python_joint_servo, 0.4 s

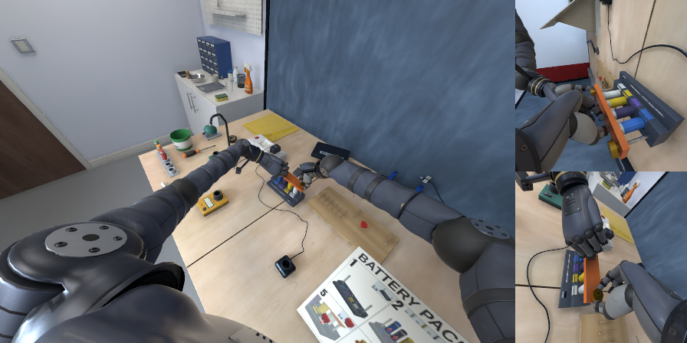R joints 76 2 -97 57 67 -42 26, 637 101 119, 0 0 -100, 77 64 0, 9, tips 10 28 124, 17 60 125, 7 45 69, -10 41 62, -22 40 56. L joints 44 29 -33 52 104 -69 -149, 670 201 112, 70 -40 -60, 49 87 -1, 2, tips 15 -35 124, 16 -59 125, 7 -43 74, -9 -40 66, -22 -39 60. Torso joints 713. Base. Head 29 46. Camera 118 38 686, 62 33 -71, 48 -88 0
right.servo_j([1.326, 0.038, -1.699, 1.004, 1.161, -0.727, 0.453])
right.gripper.move(0.009)
right.move_thumb(0.010, 0.028, 0.124)
right.move_index(0.017, 0.060, 0.125)
right.move_middle(0.007, 0.045, 0.069)
right.move_ring(-0.010, 0.041, 0.062)
right.move_little(-0.022, 0.040, 0.056)
left.servo_j([0.772, 0.509, -0.574, 0.912, 1.812, -1.206, -2.592])
left.gripper.move(0.002)
left.move_thumb(0.015, -0.035, 0.124)
left.move_index(0.016, -0.059, 0.125)
left.move_middle(0.007, -0.043, 0.074)
left.move_ring(-0.009, -0.040, 0.066)
left.move_little(-0.022, -0.039, 0.060)
torso.move(0.713)
base.move(0.000, 0.000, 0.000)
head.move(0.498, 0.798)

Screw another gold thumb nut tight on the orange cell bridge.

right.servo_j([1.324, 0.030, -1.697, 0.985, 1.171, -0.728, 0.440])
right.gripper.move(0.017)
right.move_thumb(0.015, 0.023, 0.125)
right.move_index(0.016, 0.067, 0.125)
right.move_middle(0.007, 0.045, 0.068)
right.move_ring(-0.010, 0.041, 0.061)
left.servo_j([0.777, 0.495, -0.587, 0.875, 1.798, -1.209, -2.605])
left.gripper.move(0.003)
left.move_thumb(0.015, -0.035, 0.125)
left.move_index(0.017, -0.061, 0.126)
left.move_little(-0.021, -0.039, 0.059)
